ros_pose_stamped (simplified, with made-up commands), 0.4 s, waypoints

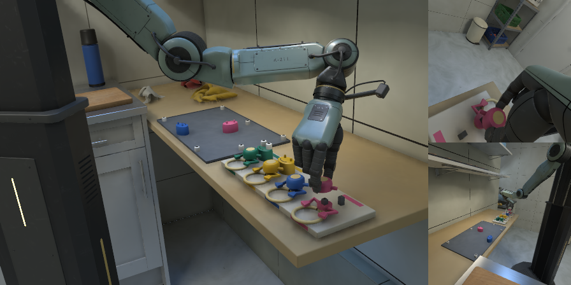R 41 -579 87, 1 1 -100, -93 36 -1, 21, tips 21 28 149, 22 82 150, 8 54 76, -13 52 67. Base. Camera -778 -619 493, 89 29 -36, 28 -96 -8
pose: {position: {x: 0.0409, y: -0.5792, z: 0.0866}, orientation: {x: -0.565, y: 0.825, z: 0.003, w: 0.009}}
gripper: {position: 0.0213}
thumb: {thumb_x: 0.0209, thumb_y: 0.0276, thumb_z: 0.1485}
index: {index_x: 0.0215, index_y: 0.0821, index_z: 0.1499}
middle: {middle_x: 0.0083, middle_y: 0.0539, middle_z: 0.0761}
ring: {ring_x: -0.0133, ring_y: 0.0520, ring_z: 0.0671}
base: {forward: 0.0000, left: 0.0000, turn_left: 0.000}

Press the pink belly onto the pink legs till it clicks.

pose: {position: {x: 0.0320, y: -0.5856, z: 0.0722}, orientation: {x: -0.543, y: 0.839, z: 0.001, w: 0.005}}
gripper: {position: 0.0058}
thumb: {thumb_x: 0.0238, thumb_y: 0.0596, thumb_z: 0.1384}
index: {index_x: 0.0255, index_y: 0.0512, index_z: 0.1394}
middle: {middle_x: 0.0083, middle_y: 0.0539, middle_z: 0.0760}
ring: {ring_x: -0.0133, ring_y: 0.0521, ring_z: 0.0671}
